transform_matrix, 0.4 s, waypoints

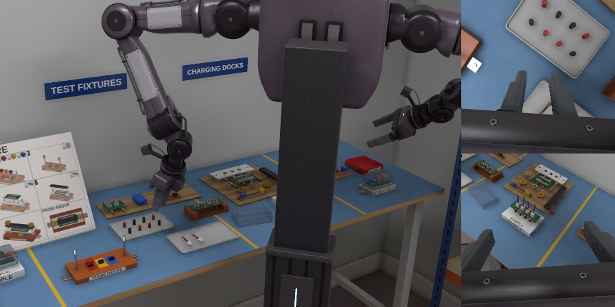R 348 -154 280, 21 83 -52, 97 -10 22, 110. L 32 424 115, 7 33 -94, 97 -23 0, 28. Base. Camera -1461 -111 922, 90 20 -38, 23 -97 2
right matrix: -0.128 0.970 0.207 0.348 0.547 -0.105 0.831 -0.154 0.827 0.220 -0.517 0.280; gripper: 0.110
left matrix: 0.214 0.974 0.074 0.032 0.918 -0.226 0.326 0.424 0.334 -0.002 -0.943 0.115; gripper: 0.028
base: 0.000 0.000 0.000

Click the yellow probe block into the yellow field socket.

right matrix: -0.129 0.970 0.207 0.347 0.546 -0.105 0.831 -0.154 0.828 0.220 -0.516 0.280
left matrix: 0.598 0.773 0.210 0.119 0.728 -0.634 0.259 0.371 0.334 -0.002 -0.943 0.113
